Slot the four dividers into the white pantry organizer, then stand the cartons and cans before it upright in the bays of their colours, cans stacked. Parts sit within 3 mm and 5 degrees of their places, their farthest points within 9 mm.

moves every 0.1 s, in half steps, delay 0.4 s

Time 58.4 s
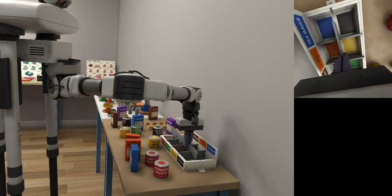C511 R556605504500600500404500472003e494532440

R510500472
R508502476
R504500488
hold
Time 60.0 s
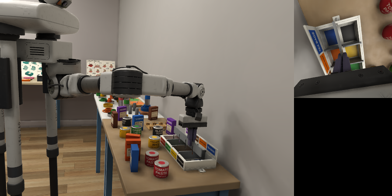C511 R559600497502600496404500472003e493529439

R497508499
R496508501
R494508499
R492508498
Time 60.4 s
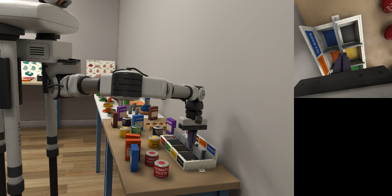C511 R559603496501600496404500473003e493530439

hold
R497502495498500501500
R499500491
R500500493496500501500
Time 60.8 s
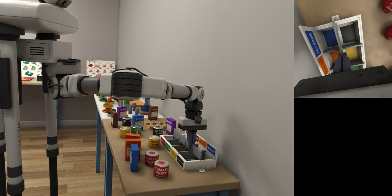C511 R559603496502600496404501473003e493530438

R501502494
R502502496
R505500497
R505500497
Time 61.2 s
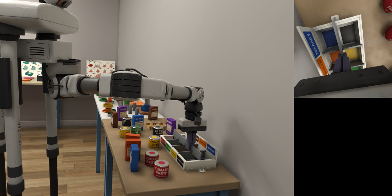C511 R558604496502600497404501472003e492531437

R505500497
R502502499
R499504498
hold
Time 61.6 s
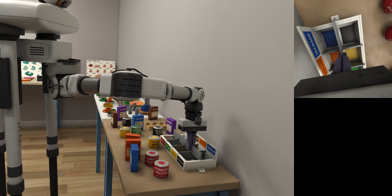C511 R559604496501600496404500472003e493530438

R499502498
hold
hold
R500510500
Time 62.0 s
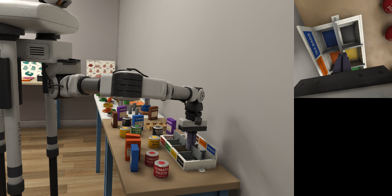C511 R559604496501600495404500472003e493530438

R500522500
R500528500
R500528500
R500524500
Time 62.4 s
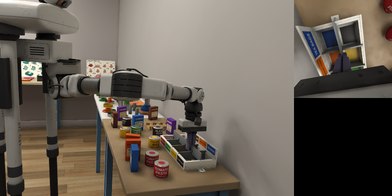C511 R558604496502600495404500472003e493531438

R500520500
hold
R500516500
hold
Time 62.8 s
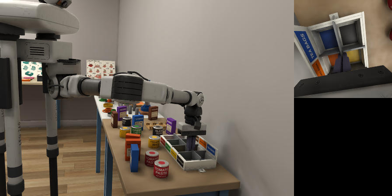C511 R558609496502600495404500472003e493533438

hold
R500520500
R500522500
R500524500
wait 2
R500514500
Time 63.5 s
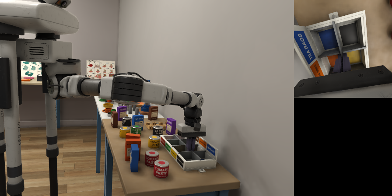C511 R558610496502600495404500472003e494534439

R500506500500500500510
R500504500
hold
hold
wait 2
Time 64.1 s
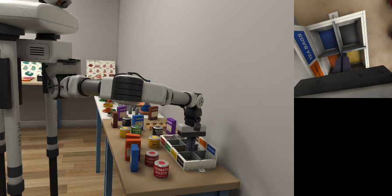C511 R558610496502600495404500472003e493533438

R500486500
R500474500
R500462500500498500500
R500460500500494500540
R495468496499484503540
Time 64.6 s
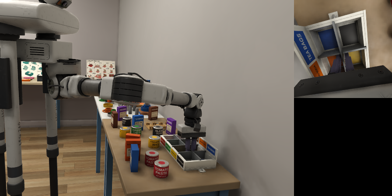C511 R558610496502600495404500472013e493534438

R488480493499472503540
R479482490501464502540
R469482485501462502540
R457482478501464502500
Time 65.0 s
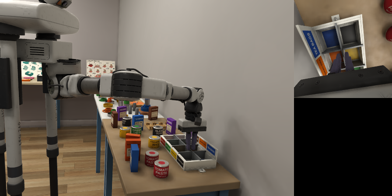C511 R559603496502600495404501471013e493530438

R447482473501464502500
R436482468501462502500
R428482463501462502500
R428484463501466502500
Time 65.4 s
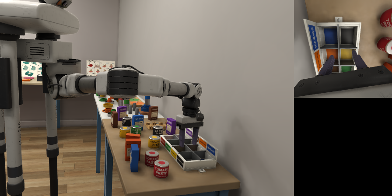C511 R554599494502600496414499449063e489528435

R432486465501468502500
R439488468499466503500
R443488470499464503500
R444488472501462502500
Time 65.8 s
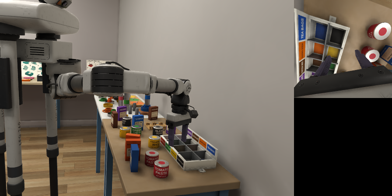C511 R541595487502600497432500427074e478525425

R444490472501462502500
R444490472501462502500
R444488469499464503500
R444488469499464503500
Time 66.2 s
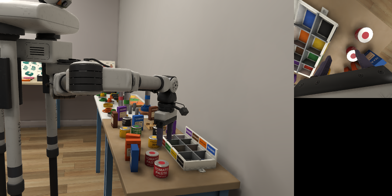C511 R527592481502600498453499412074e465524417

R444488472499462503500
R444490472501462502500
R445490471501464502500
R457492478501472502500
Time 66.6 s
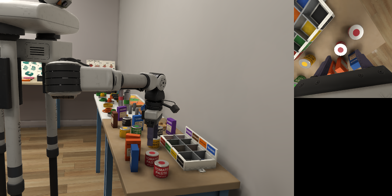C511 R515589474501600499479500402074e451524411

R470494486499480503500
R485496491499490503500
hold
R500500500
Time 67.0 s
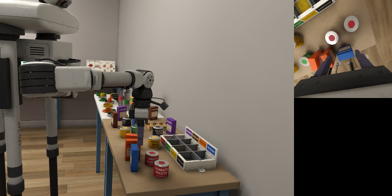C511 R501587468501600500510500401074e434526407

hold
hold
hold
R505510504500502500500
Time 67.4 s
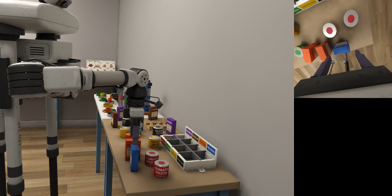C511 R499586466500600500517500401074e431526407

R510518508500504500500
R507528507
R504536502
R500540500
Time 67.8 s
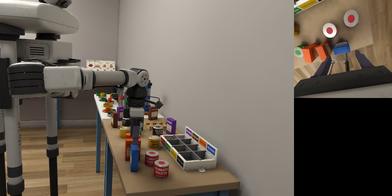C511 R499586466499600500516500401074e432526407

R500538500500500500484
R500526500
R500512500
hold
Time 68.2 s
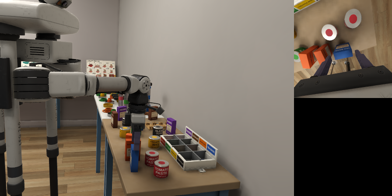C511 R500593468499600500515500401074e434528407

hold
hold
R500488500
R501470502
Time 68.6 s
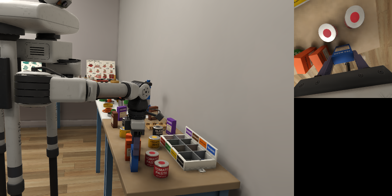C511 R500597468499600500515500401060e435531406

R509444503500498500500
R522426505500494500500
R551428512500492500500
R577440519500494500500
R595462524500494500500
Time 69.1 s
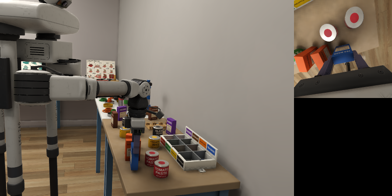C511 R500594468499600500515500401059e435530406

R603482526500494500500
R606496527500494500500
R606504527500494500500
R606506527
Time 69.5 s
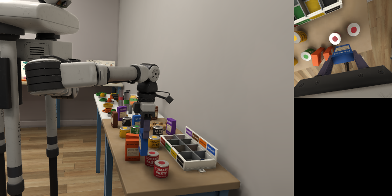C511 R510580470499600500519500402059e444523409

R606506527501496497500
R600506526501494497500
R591508522499494498500
R567506516
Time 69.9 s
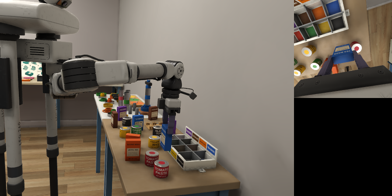C511 R533578475498600500523501403059e465522417

R542504509
R518502502
hold
hold
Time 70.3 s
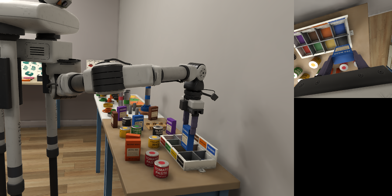C511 R554579481499600500527501404059e482524428

hold
hold
R514500503
R527502509
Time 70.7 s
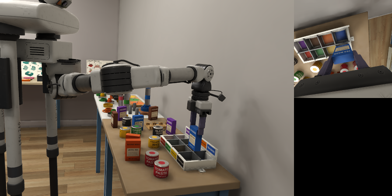C511 R559579482499600500527500404059e486525432

R543506515
R551510517
R548512514
R535514510
R519516507
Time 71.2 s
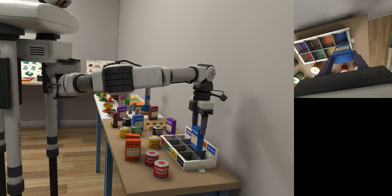C511 R562580483499600500527500404059e488525434

R507518503
R500518500
R500520500
R500528500
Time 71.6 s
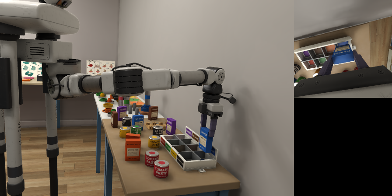C511 R572582486499600500527500404059e494527441

R503538501
R503540501
R503534501
R503522501
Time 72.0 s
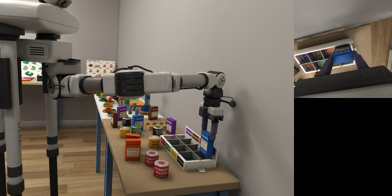C511 R573586486499600500527500404059e495529441

R503510501
R500504500
hold
hold
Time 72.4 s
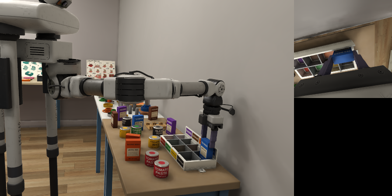C511 R573594486499600500527500404059e496533441

R500502500500500500506
hold
hold
hold
hold
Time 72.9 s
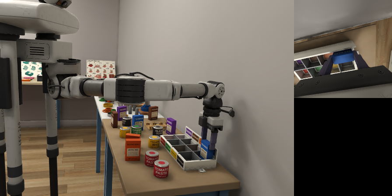C511 R573596486499600500527500404059e496534441

hold
R500496500
R500492500
R500484500
R500476500
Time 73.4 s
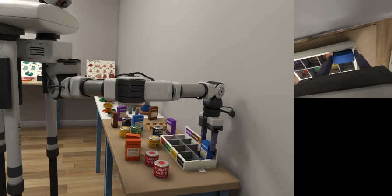C511 R573596486499600500527500404065e496534441

R499470503500504500500
R494468509500512500508
R479474526500522500500
R462480544500528500500
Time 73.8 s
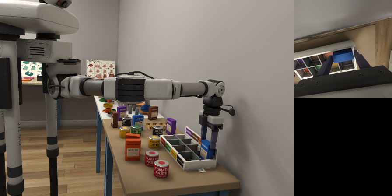C511 R573594486499600500527500404065e496533442

R448488563501528502500
R439492575501526502500
R435496580500524500500
R434498581500524500500
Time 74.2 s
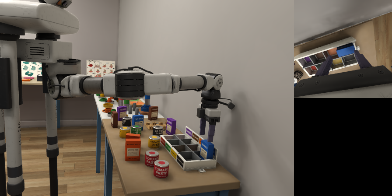C511 R570587490500600500516500401073e495530442

R434500581500526500500
R434502581501530502500
R435502580501530502500
R435500580500530500500
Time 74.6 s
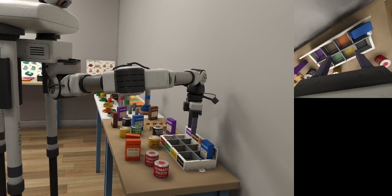C511 R557586506500600500497500400073e495527442

R435500580500530500500
R434500581501530502500
R434500579503532501500
R434500579502532499500
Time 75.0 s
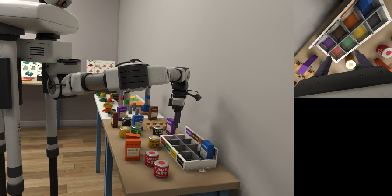C511 R543586524500600500476500403073e497524446

R435500580500530500500
R435500580500530500500
R435500580501530502500
R434500581501532502500
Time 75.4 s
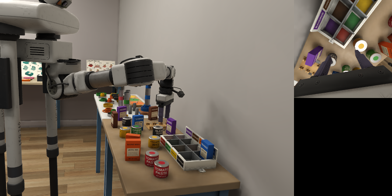C511 R529586541500600501454500411073e501521454

R434500581500532500500
R435500580500530500500
R441500574502528499500
R449500564502524499500
